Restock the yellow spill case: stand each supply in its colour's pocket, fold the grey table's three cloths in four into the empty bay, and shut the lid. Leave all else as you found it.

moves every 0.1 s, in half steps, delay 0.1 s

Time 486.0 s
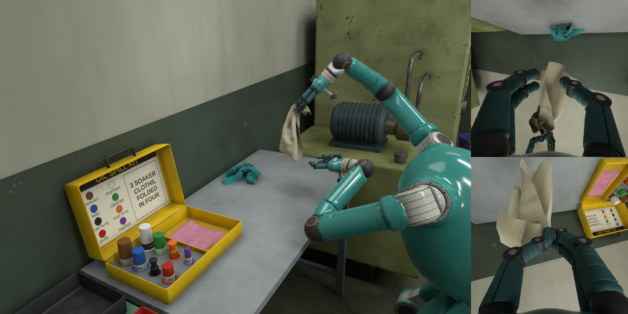C522 R560593627434574511460478411000t500497644i512498644m488504647e655588651 L574650612440517578421500439032t500525646i512476646m488476646e559676525

hold
hold
hold
hold
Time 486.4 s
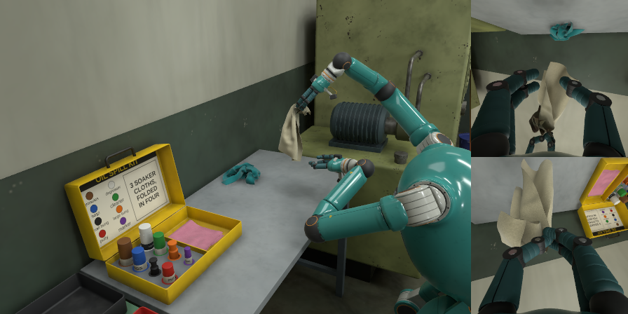C522 R560593627434574511460478411000t500497644i512498644m488504647e655588651 L574650612440517578421500439032t500525646i512476646m488476646e559676525

hold
hold
hold
hold
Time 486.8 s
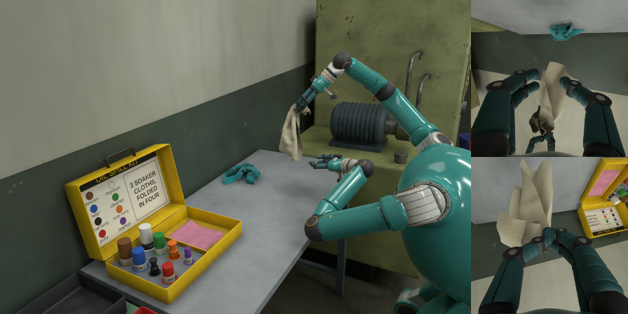C522 R560593627434574511460478411000t500497644i512498644m488504647e655588651 L574650612440517578421500439032t500525646i512476646m488476646e559676525

hold
L499500506501496502500
L497498510502492503500t500501500m500499500
R500500500 L497500515502486503500
L495500519504482505500t500502500i500499500m500498500
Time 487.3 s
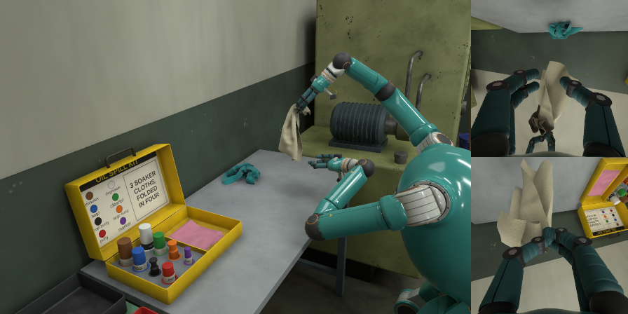C522 R560593627434575511460478411000t500497644i512498644m488504647e655588651 L573650614433515573426500432033t500526646i512476646m488476646e561675528

L493498523504480505500t500501500
L493498526505476506500t500501500i500498500
L493500526505474506500t500501500m500499500
L491500527505476506500m500499500
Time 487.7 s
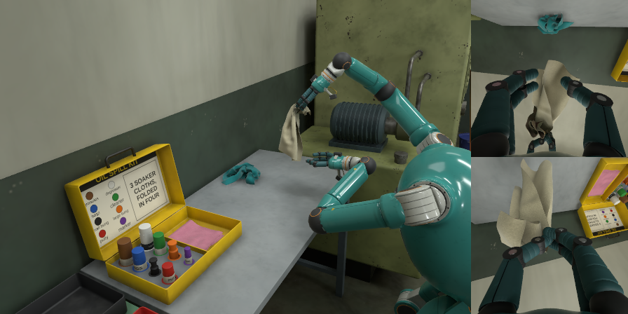C522 R560593627434575511460478411000t500497644i512498644m488504647e655588651 L571650619422510562438499422035t500527646i512474646m488474646e566674537

L490500526505476506500t500501500i500499500e533502538
L489498524505476506500e540514535
L483500524504482505500e537520524
L479500522502490503500e526518510
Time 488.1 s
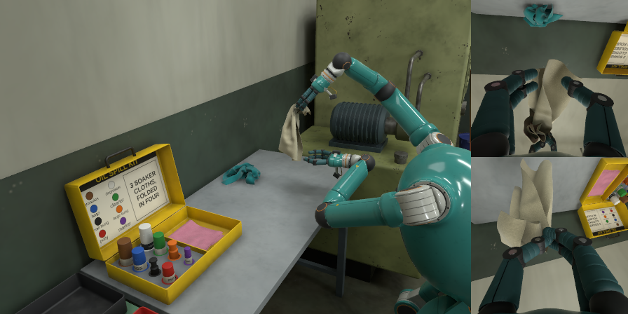C522 R560593627434574511460478411000t500497643i512498644m488504647e655588651 L568649624412504548452500412037t500528646i512473647m488474646e574675545

L475500520e510510503
L471498518
L470500516
L471498515
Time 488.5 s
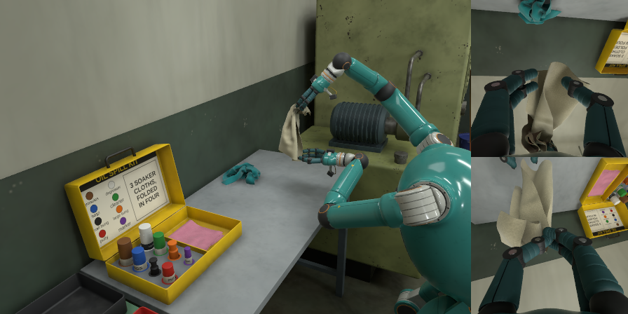C522 R560593627434574511460478411000t500497644i512498644m488504647e655588651 L562649628412504547453500412037t500528646i512473647m488474646e574676545

L473500514
L479500512
L485500507
L491500505
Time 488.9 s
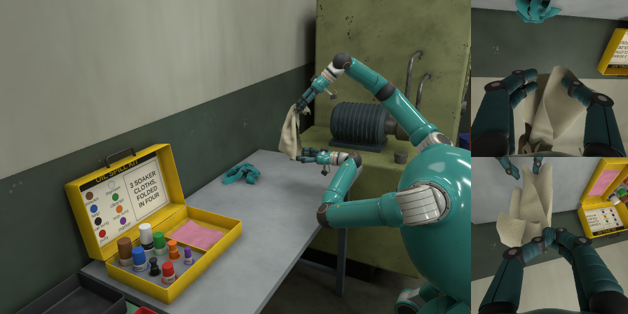C522 R560593627434574511460478411000t500497643i512498644m488504647e655588651 L557649631412503547453500412037t500528646i512473647m488474646e573675545

L495500504
hold
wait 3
L500500497
L499500496
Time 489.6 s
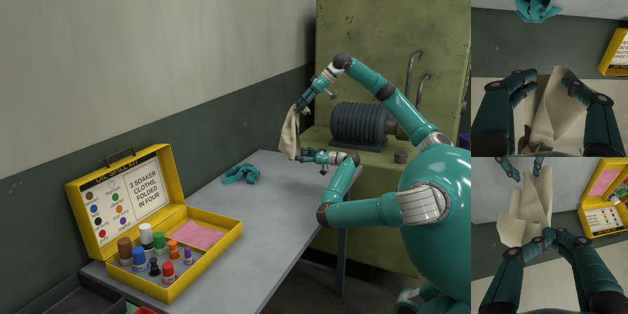C522 R560593627434574511460478411000t500497643i512498644m488504647e655588651 L557649631412503547453500412037t500528646i512473647m488474646e573675544

L495500494
L494500492
L492502493
L491502495
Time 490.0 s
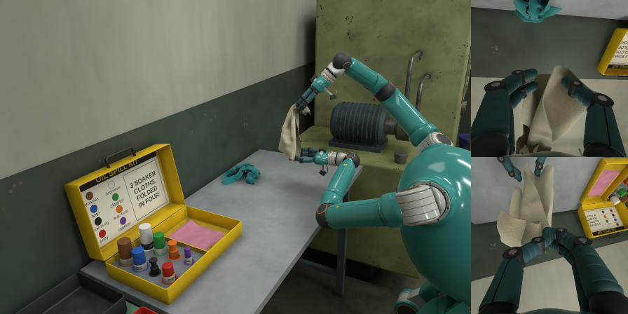C522 R560593627434574511460478411000t500497643i512498644m488504647e655588651 L556649630412503547453500412037t500528646i512473647m488474646e572676543

L493502498
L494500499
hold
hold
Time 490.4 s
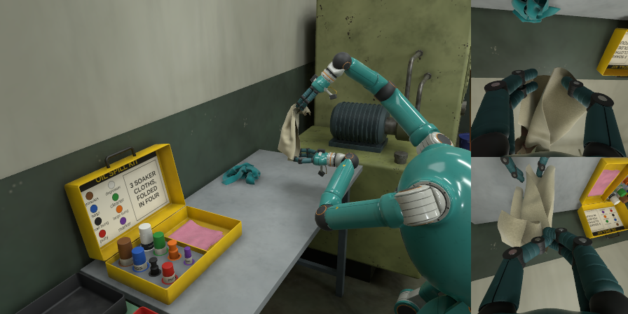C522 R560593627434574511460478411000t500497643i512498644m488504647e655588651 L554650629412503547453500412037t500528646i512473647m488474646e572676542

hold
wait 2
Lt500495500i500505500m500505500
hold
Lt500495500i500505500
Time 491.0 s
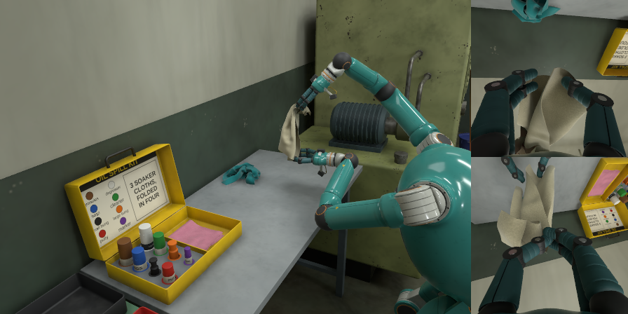C522 R560593627434574511460478411000t500497643i512498644m488504647e655588651 L554650629412503547453500412033t500525646i512475647m488476646e572676542

Lt500495500i500505500m500505500
Lt500495500i500505500
Lt500495500i500505500m500505500
Lt500495500i500505500m500505500
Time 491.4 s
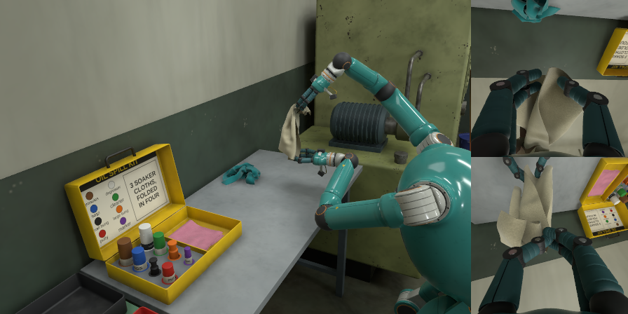C522 R560593627434574511460478411000t500497643i512498644m488504647e655588651 L554650629412503547453500412021t500519646i512481647m488481646e572676542

Lt500495500i500505500m500505500
Lt500495500i500505500m500505500
Lt500495500i500505500m500505500
Lt500495500i500505500m500505500
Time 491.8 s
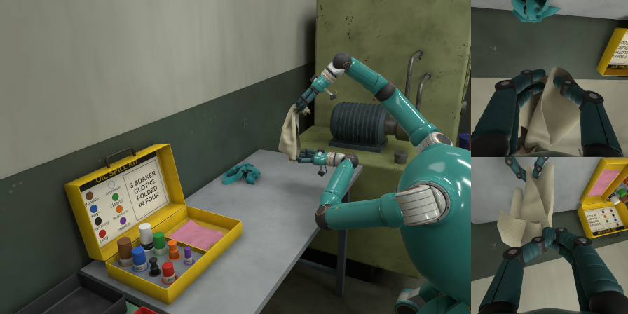C522 R560593627434574511460478411000t500497643i512498644m488504647e655588651 L554650629412503547453500412009t500513646i512487647m488487647e572676542

Lt500495500i500505500m500505500
Lt500495500i500505500m500505500
Lt500495500i500505500m500505500
Lt500495500i500505500m500505500
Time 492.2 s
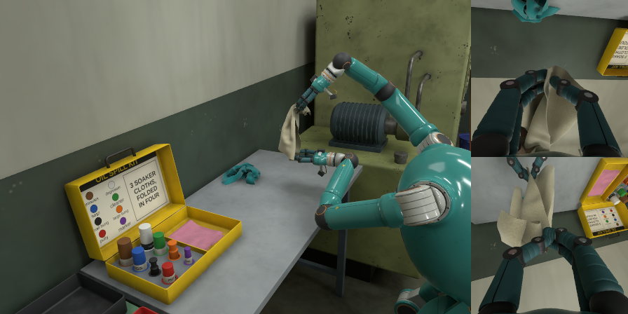C522 R560593627434574511460478411000t500497643i512498644m488504647e655588651 L554650629412503547453500412000t500507646i512493647m488492647e572676542

Lt500494500i500506500m500506500
Li500507499m500507499
Lt500490495i500508496m500508496
Lt500477487i500519491m500519491
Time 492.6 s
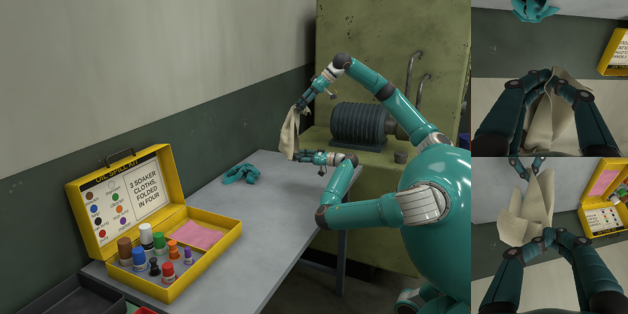C522 R560593627434574511460478411000t500497643i512498644m488504647e655588651 L554650629412503547453500412000t500506648i512495648m488494648e572676542

Lt500466477i500527484m500527484
Lt500465475i500529483m500529483
Li500527483
hold
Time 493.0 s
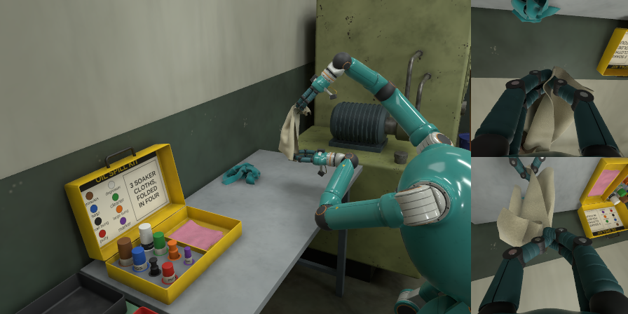C522 R560593627434574511460478411000t500497643i512498644m488504647e655588651 L554650629412503547453500412000t500504646i512497647m488497647e572676542

hold
hold
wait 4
R498500501503500500500 L502500496499502498500
R495500504504498499500 L504500492496504498500
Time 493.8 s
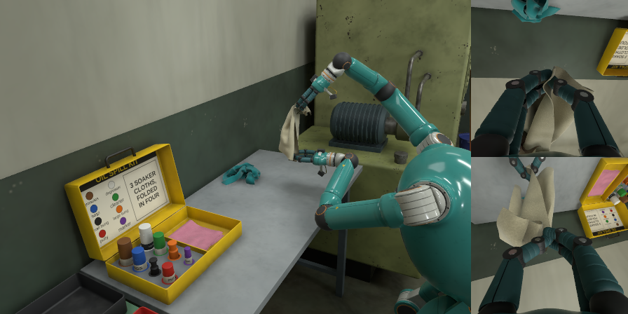C522 R560593627434574512460479411000t500497643i512498644m488504647e655588651 L555650629412504547453500412000t500504646i512497647m488497647e571676542

R492500503507494499500 L506502485492506499500
R491502507510490497500 L508502478489508499500
R489502509512488496500 L507500474488508497500
R489502509512488496500 L509498473486510496500
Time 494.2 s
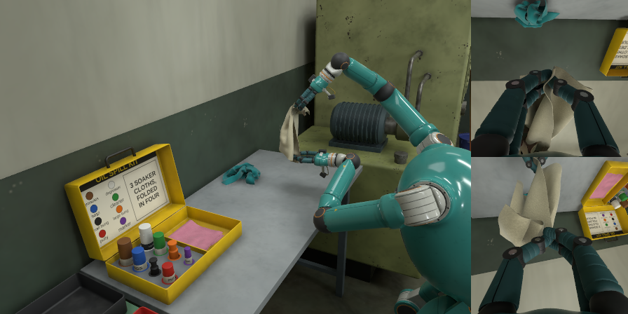C522 R558593629435575513466486407000t500497643i512498644m488504647e653588651 L556650625415509552448494415000t500504646i512497647m488497647e569677539

R491502507512488496500 L506498472486512496500
R491502507513488497500 L503498472486512496500
R492504506512488499500 L498496468485510497500
R493504508510490497500 L494494467485510497500
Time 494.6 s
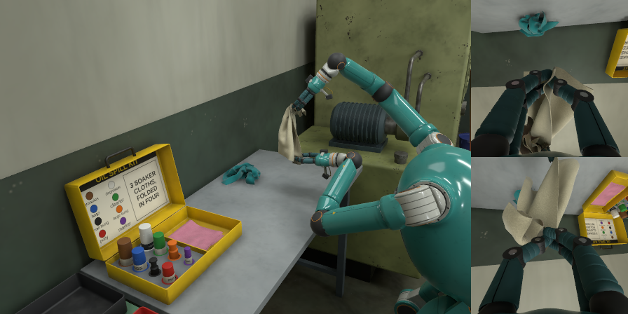C522 R556594630436576514474495404000t500497643i512498644m488504647e652588650 L557649619420517558440487421000t500504646i512497647m488497647e565677534

R496502508512490496500 L490494467486512496500
R497504505513488497500 L490494467483512495500e475486471
R498504504513488497500 L491494469482510496500
R499506506512488496500 L489492470483510498500
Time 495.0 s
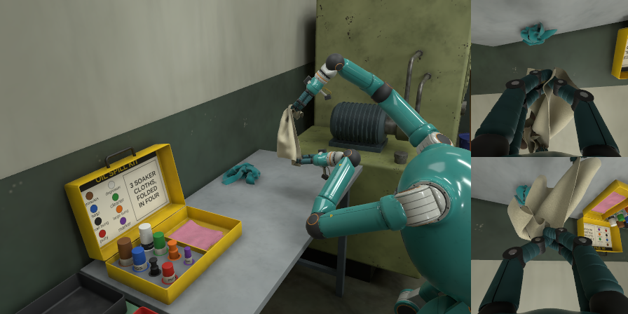C522 R555595632437576515484506402000t500497643i512498644m488504647e651589650 L555648611427528562432478430000t500504646i512497647m488497647e560674528

R501506507511488494500 L488490472483510498500
R501506504512488496500 L486490473482510496500
R501506504512490496500 L487490474483512498500
R502508506512490496500 L486490476482512499500
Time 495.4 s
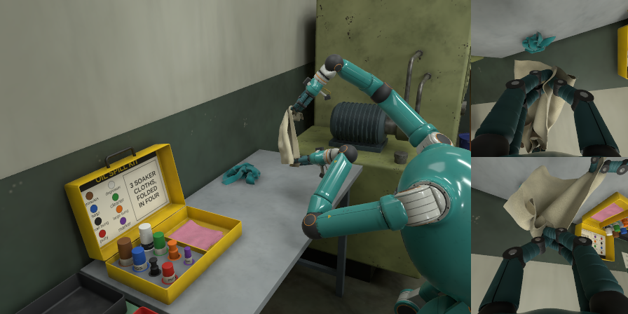C522 R555597633438577517491514401000t500497643i512498644m488504647e651589650 L553646605432536564427472438000t500504646i512497647m488497647e556671523

R504508505512488496500e507498502 L486488476482510499500
R504508505510488497500e507496502 L487486477482510499500
R504506505509488495500 L485486478480510501500
R504506505511488494500 L484486480480510501500
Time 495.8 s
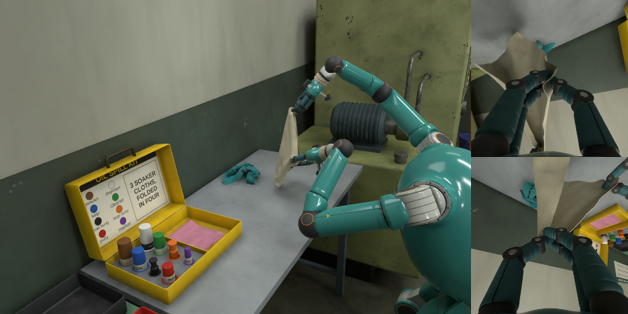C522 R556598634439578517501523403000t500497643i512498644m488504647e652589651 L550644600437546563422464449000t500504646i512497647m488497647e552666519

R505508503512488496500 L485484481481510502500e478460479
R505508503510490497500 L488484482483510501500e476452473
R504504502506494498500 L493490488489506499500e486468483
Li500526484
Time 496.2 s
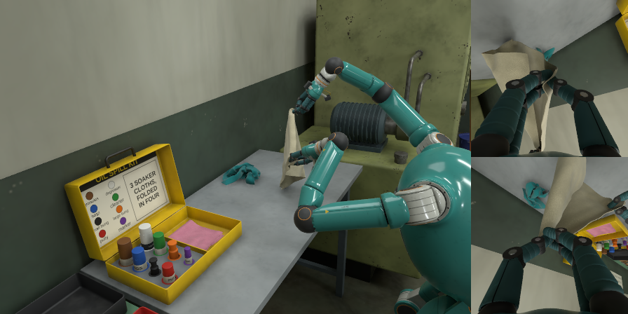C522 R557600635440578519509529405000t500497643i512498644m488504647e652589651 L547641597441553561419458458000t500504646i512497647m488497647e548658515

hold
hold
R500500500
hold
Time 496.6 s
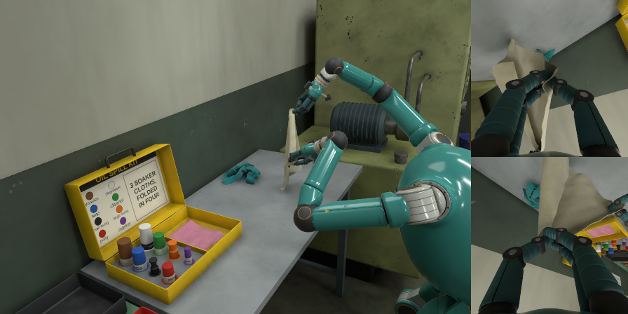C522 R557600635440578518509529405000t500497643i512498644m488504647e652589651 L547641597441553561419458459000t500504646i512497647m488497647e548658515

hold
hold
hold
hold
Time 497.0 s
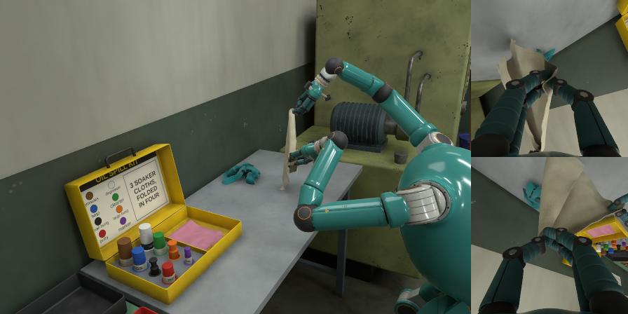C522 R557600635440578518509529405000t500497643i512498644m488504647e652589651 L547641597441553561419458458000t500504646i512497647m488497647e548658515

hold
hold
hold
hold
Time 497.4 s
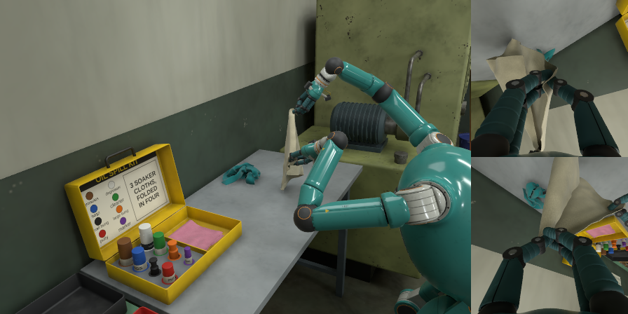C522 R557600635440578518509529405000t500497643i512498644m488504647e652589651 L547641597441553561419458458000t500504646i512497647m488497647e548658515

hold
hold
hold
hold
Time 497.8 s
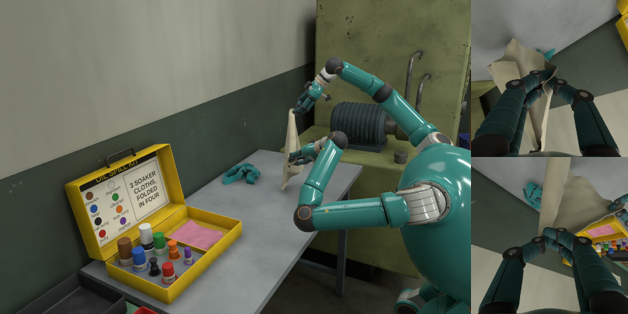C522 R557600635440578518509529405000t500497643i512498644m488504647e652589651 L547641597441553561419458458000t500504646i512497647m488497647e548658515

hold
hold
hold
hold
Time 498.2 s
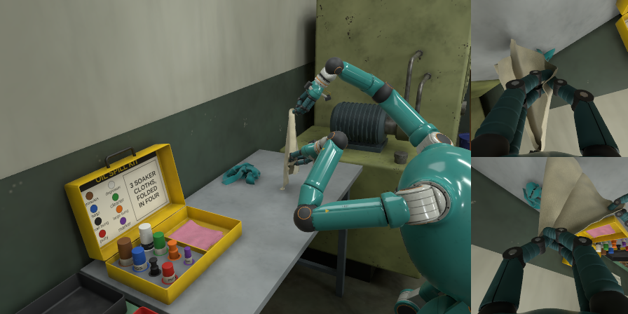C522 R557600635440578518509529405000t500497643i512498644m488504647e652589651 L547641597441553561419458458000t500504646i512497647m488497647e548658515

hold
hold
hold
hold
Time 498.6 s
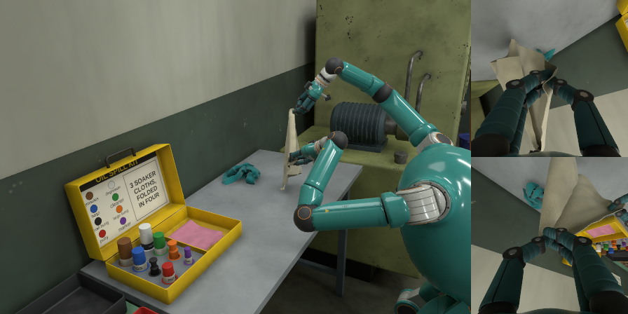C522 R557600635440578518509529405000t500497643i512498644m488504647e652589651 L547641597441553561419458458000t500504646i512497647m488497647e548658515

hold
hold
hold
hold
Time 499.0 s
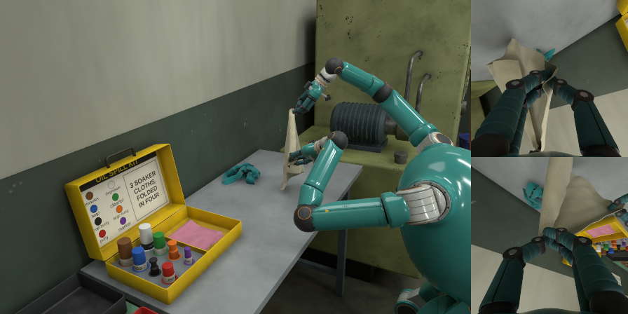C522 R557600635440578518509529405000t500497643i512498644m488504647e652589651 L547641597441553561419458458000t500504646i512497647m488497647e548658515

hold
hold
hold
hold
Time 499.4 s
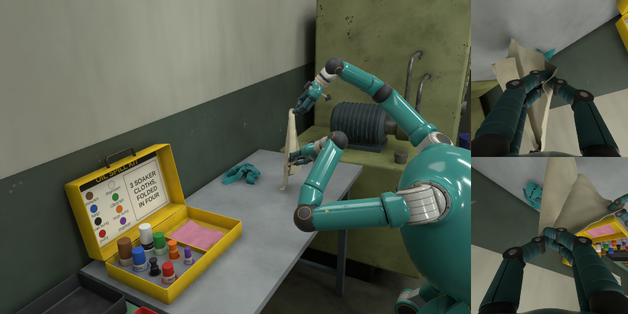C522 R557600635440578518509529405000t500497643i512498644m488504647e652589651 L547641597441553561419458458000t500504646i512497647m488497647e548658515

hold
hold
hold
hold
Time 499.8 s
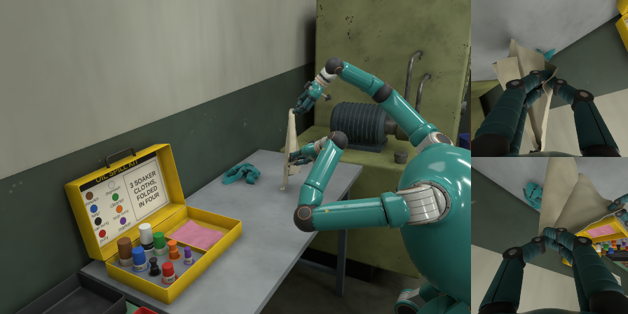C522 R557600635440578518509529405000t500497643i512498644m488504647e652589651 L547641597441553561419458458000t500504646i512497647m488497647e548658515

hold
hold
hold
hold
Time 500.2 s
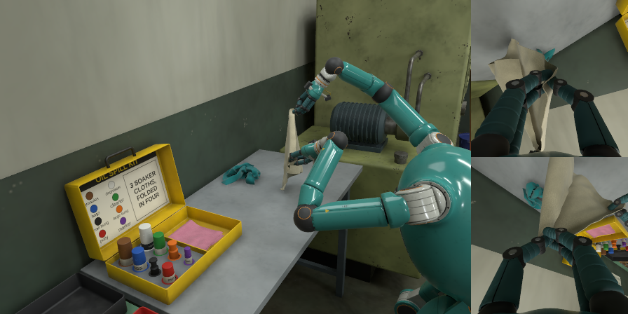C522 R557600635440578518509529405000t500497643i512498644m488504647e652589651 L547641597441553561419458458000t500504646i512497647m488497647e548658515

hold
hold
hold
hold
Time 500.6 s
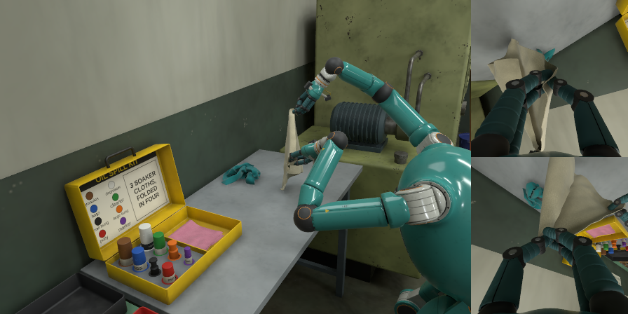C522 R557600635440578518509529405000t500497643i512498644m488504647e652589651 L547641597441553561419458458000t500504646i512497647m488497647e548658515

hold
hold
hold
hold
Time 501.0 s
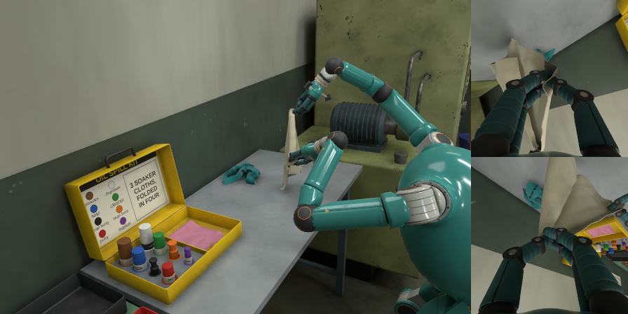C522 R557600635440578518509529405000t500497643i512498644m488504647e652589651 L547641597441553561419458458000t500504646i512497647m488497647e548658515

hold
hold
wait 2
R500500500502498499500 L499498498498502501500
R503504500505494496500 L492492493491506502500e489474486
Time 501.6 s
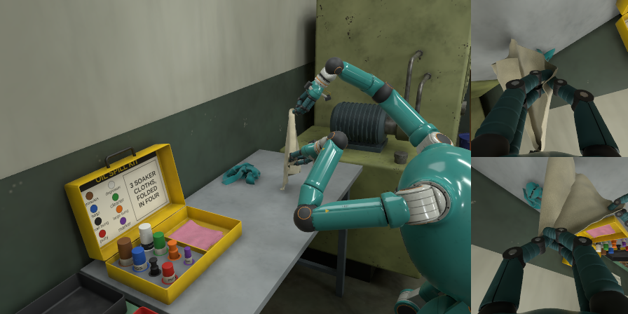C522 R557600635440578518509529405000t500497643i512498644m488504647e652589651 L547641597441553561419458459000t500504646i512497647m488497647e548658515

R504506502509490495500 L487484487484510502500e480450472
R507506502510488497500 L486482483480510503500e482440471
R508508504510488497500 L486480483478510502500e486438473
R508510504511488494500 L486478486478512502500e489438473
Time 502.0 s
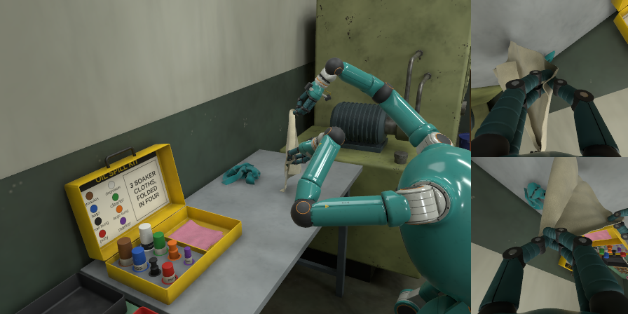C522 R558601635441578519517535408000t500497643i512498644m488504647e653590652 L545638594444559558418452470000t500504646i512497647m488497647e545646509

R507508502511488494500 L486478488480512503500e490440472
R506506501511488494500 L486476488481512502500e494442477
R507506502511488494500 L489476489481512502500e497444477
R508506501511488494500 L489474489481512502500e501444482
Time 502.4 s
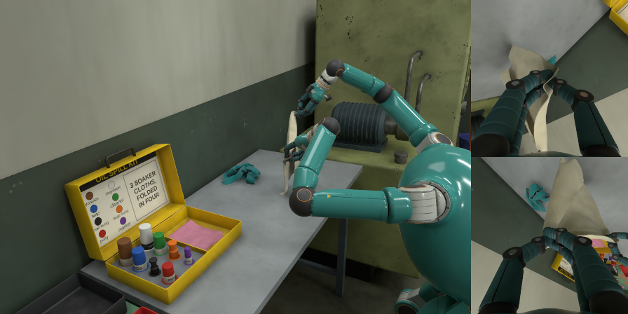C522 R560603636443579520527541413000t500497643i512498644m488504647e654590653 L542633591448567553417447485000t500503646i512497647m488497647e543633504

R508508501509488495500 L487472490481510502500e503444485
R506506501509488495500 L488474491481510502500e505454493
R506506501511488494500 L489472493482512504500m500526484e506458495
R507506499511486494500 L489470493484512502500e508456497
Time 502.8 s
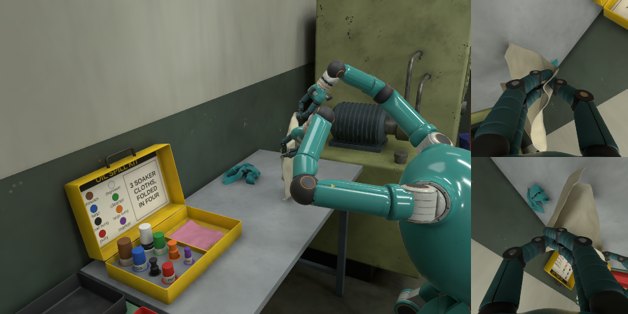C522 R561604636444580521536547419000t500497643i512498644m488504647e655590653 L539627589451573548417444500000t500503646i512497647m488497647e544622502

R507506499511486494500 L489470493483512501500e506462501
R507504502509488495500 L491468495483512501500e511468507
R506502501509488495500 L492468496484512502500e511462504
R507506499511488494500 L493470498486510501500e512460499
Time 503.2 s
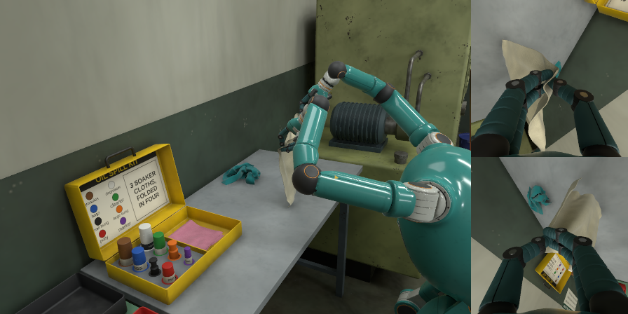C522 R563606636445581522547551428000t500497643i512498644m488504647e655591654 L537620587455579542419444516000t500503646i512497647m488497647e546613502

R506504498511488494500 L493466498488510501500e512464506
R506500498509488495500 L493460498488510501500e515458503
R506504498508488494500 L494466499488510501500e517458505
R506500501509488495500 L496464501490510503500t500468477e516462508
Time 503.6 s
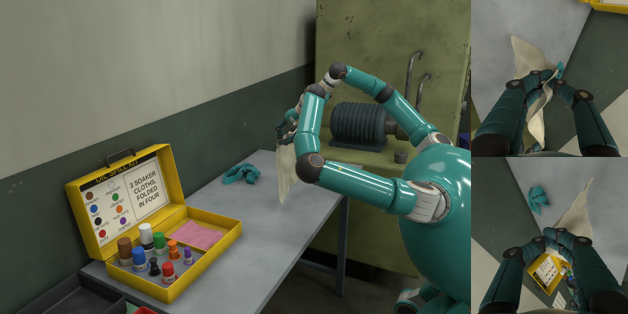C522 R564606636447581523555554436000t500498643i512498644m488504647e655591654 L535613587457582538420446526000t500503646i512498646m488497647e550604503

R504500499509488495500 L497468500490510503500e515468509
R504502499506490495500 L497474500493506501500e514472504
R502502499503494498500 L497484500494504499500e511478501
R500500500502498499500
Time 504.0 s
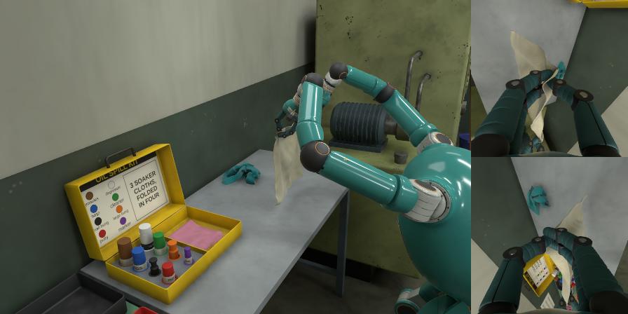C522 R565607636448582523561555444000t500498643i512498644m488504647e656591654 L535607587458584535422447534000t500503646i512498646m488497647e553598504

R500500500
hold
hold
hold
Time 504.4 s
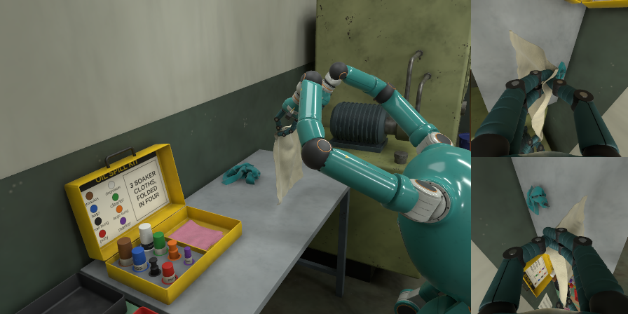C522 R565607636448582523562555444000t500498643i512498644m488504647e656591654 L535607587458584535423447535000t500503646i512498646m488497647e553598504

hold
hold
hold
hold
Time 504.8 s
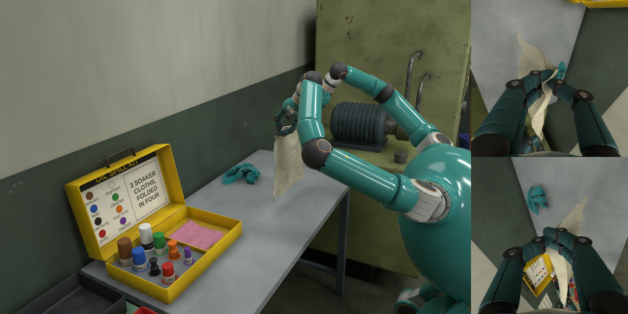C522 R565607636448582523562555444000t500498643i512498644m488504647e656591654 L535607587458584535423447535000t500503646i512498646m488497647e553598504

hold
hold
hold
hold
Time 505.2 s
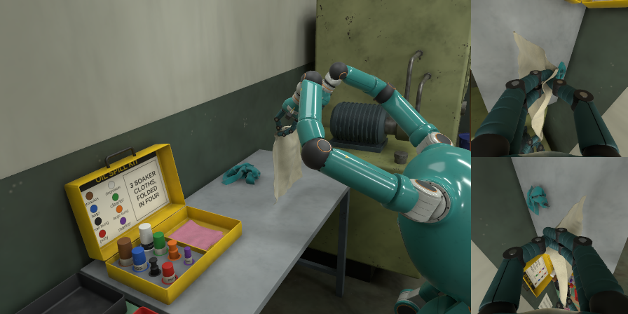C522 R565607636448582523562555444000t500498643i512498644m488504647e656591654 L535607587458584535423447535000t500503646i512498646m488497647e553598504

hold
hold
hold
hold
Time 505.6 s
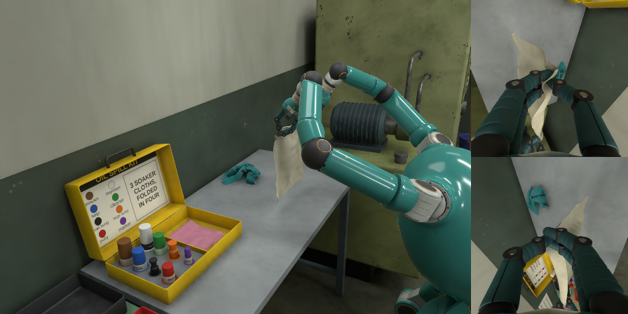C522 R565607636448582523562555444000t500498643i512498644m488504647e656591654 L535607587458584535423447535000t500503646i512498646m488497647e553598504

hold
hold
hold
hold
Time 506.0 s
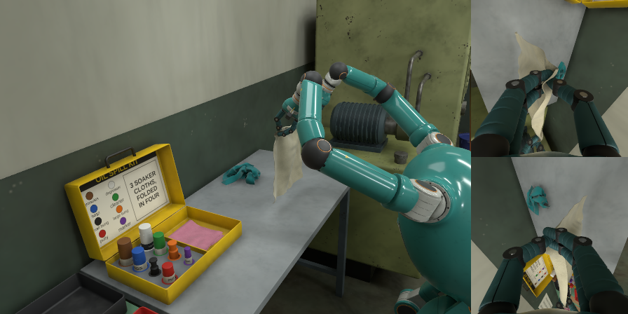C522 R565607636448582523562555444000t500498643i512498644m488504647e656591654 L535607587458584535423447535000t500503646i512498646m488497647e553598504

hold
hold
hold
hold
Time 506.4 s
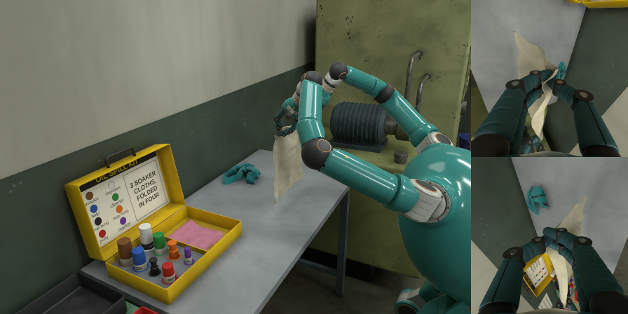C522 R565607636448582523562555444000t500498643i512498644m488504647e656591654 L535607587458584535423447535000t500503646i512498646m488497647e553598504

hold
hold
hold
hold
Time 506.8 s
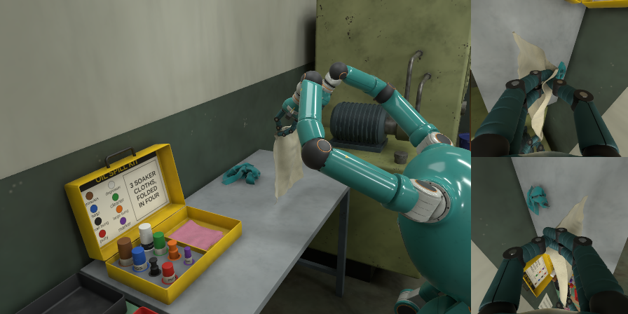C522 R565607636448582523562555444000t500498643i512498644m488504647e656591654 L535607587458584535423447535000t500503646i512498646m488497647e553598504

hold
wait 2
R500500503502498499500 L506500501502498499500
R498500507503496500500 L512500499503494498500
R494502512504494499500 L522500498502488496500e506488498
